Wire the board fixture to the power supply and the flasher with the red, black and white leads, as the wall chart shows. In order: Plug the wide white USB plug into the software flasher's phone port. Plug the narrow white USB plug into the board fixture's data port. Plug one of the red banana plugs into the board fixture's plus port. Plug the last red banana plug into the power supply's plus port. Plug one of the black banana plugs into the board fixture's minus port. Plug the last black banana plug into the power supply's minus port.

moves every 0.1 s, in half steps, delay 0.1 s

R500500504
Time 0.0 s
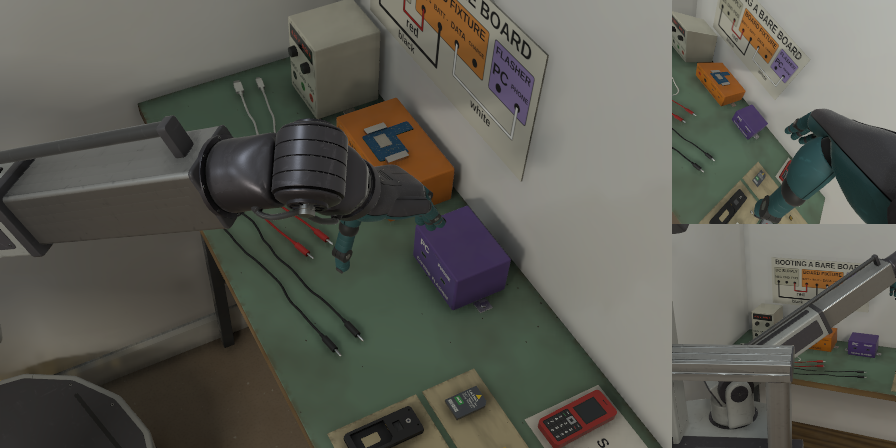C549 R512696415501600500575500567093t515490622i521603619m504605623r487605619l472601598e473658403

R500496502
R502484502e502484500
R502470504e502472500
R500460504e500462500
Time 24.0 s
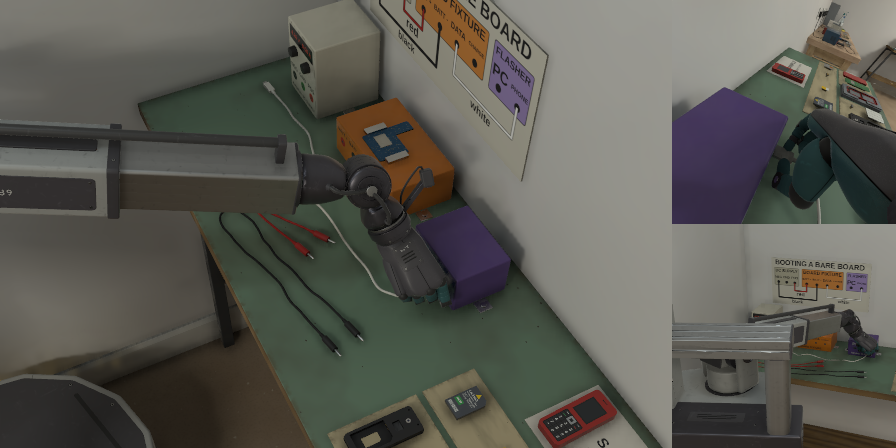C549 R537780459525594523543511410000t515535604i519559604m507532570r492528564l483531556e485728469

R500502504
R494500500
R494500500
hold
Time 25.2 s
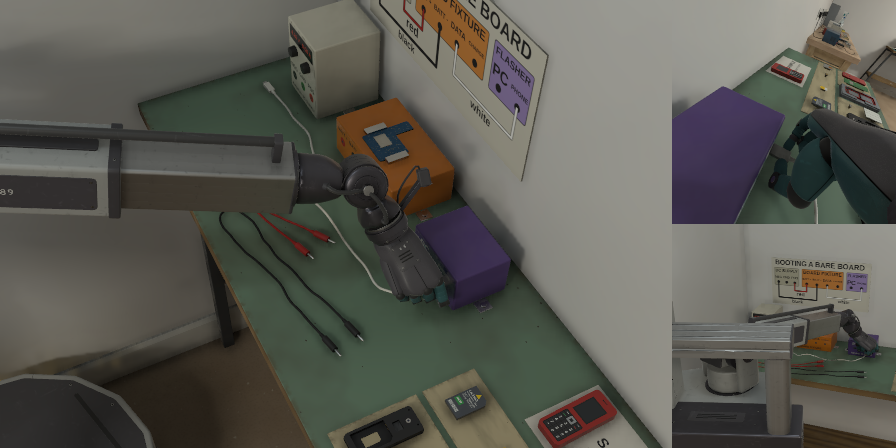C549 R536780459525594523543511410000t518533605i519562605m507532569r492529565l483531556e484727469

R471466484t499491501i498509501m500501508r500500503l500500502
R473472488t499493500m500502509r500499506l499500507
R481484491i499505501m500502509r499501509l499500510
R490492495i500501500m499503509r499502509l500500510
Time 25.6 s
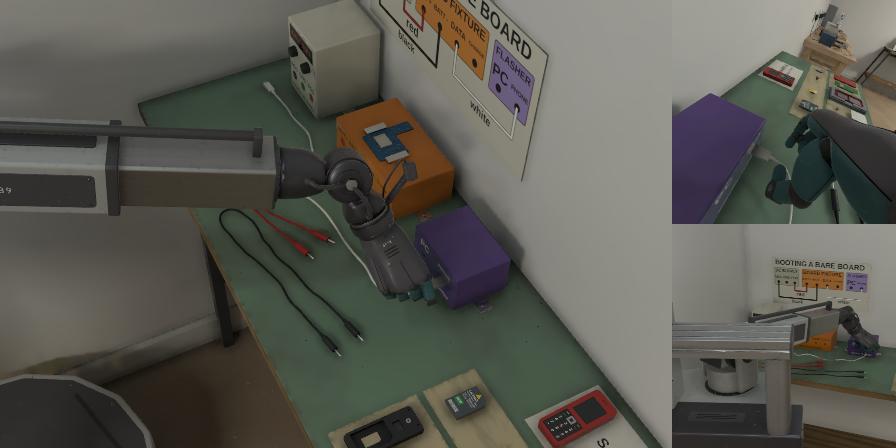C549 R530773456525594523543511410012t517525605i517570605m507534577r492528569l483531560e478722467

R494494496t500500499m499502507r499503507l500501508
Rm500501503r500501503l500501504
Rm500501503r500501501l500501502
R500500502l500501502
hold
R496500504m500500502
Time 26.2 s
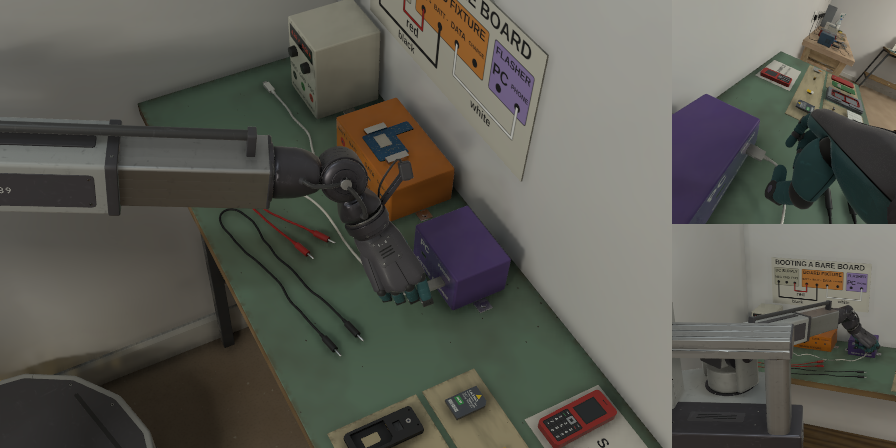C549 R529772455525594523543511410014t517525604i517570605m506536585r492531578l482532569e476720466

R480496522502490496500m500500501
R461492543505480492500
R445488562507472489500
R438488577507468489500t500498500i500502500
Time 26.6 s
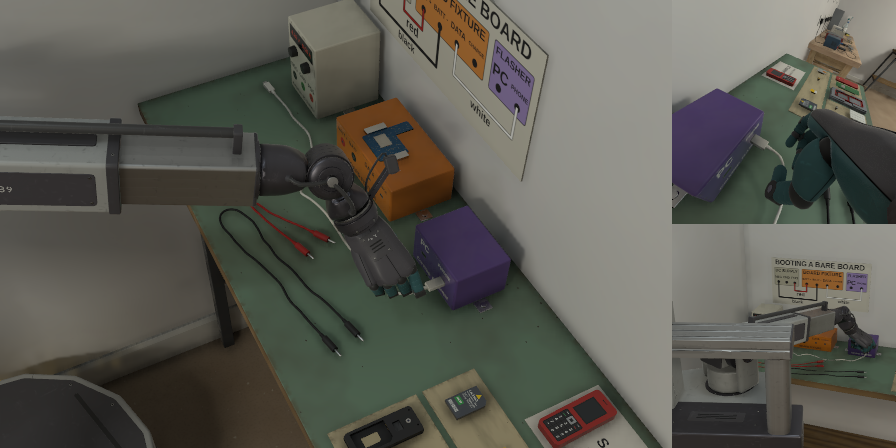C549 R524771460526593527550511414014t517525604i517570605m506536587r492532578l482532570e469720467

R436492583506466494500t499497501i499503500
R438494587506466496500t500499501i500502500
R441496589506468498500t499497502i499504500
R443496591504468498500t500499500i500501500
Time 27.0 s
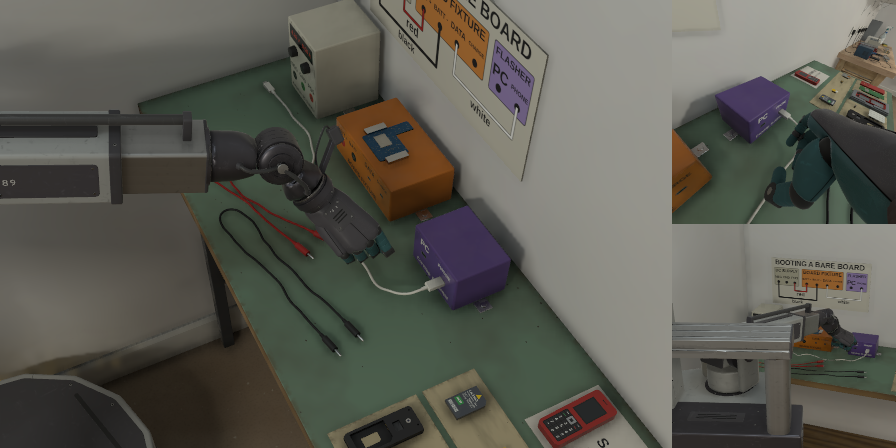C549 R509769481523590538572510432017t517523605i517573605m506536587r492532578l482532570e449719476

R445498592502468500500t499496501i499504500
R447498594502468500500t500499500i500501500
R449498594502468502500t499496502i499504500
R449500594502468502500t500499501i500501500
